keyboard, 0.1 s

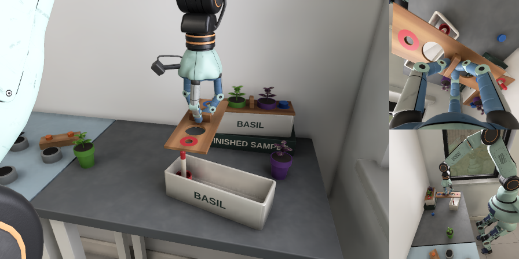R 10 278 587, 0 100 0, 28 0 96, 7, tips 0 -16 146, 5 7 143, -6 7 143. Base. Camera 1261, -1 48 88, 100 1 0

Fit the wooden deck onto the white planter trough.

> d3 r2 s6 e7 x7
